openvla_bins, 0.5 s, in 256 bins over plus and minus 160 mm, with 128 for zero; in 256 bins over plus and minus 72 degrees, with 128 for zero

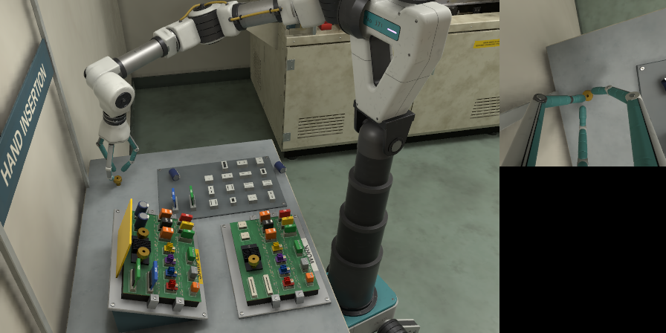R -403 11 1367, -21 68 70, 83 51 -24, 23, tips 0 0 193, 23 14 199, -23 13 199. Base. Camera 892, -1 -79 -61

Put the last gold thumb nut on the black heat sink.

128 128 128 128 128 128 56 128 142 123 128 128 128 128 128 128 128 128 128
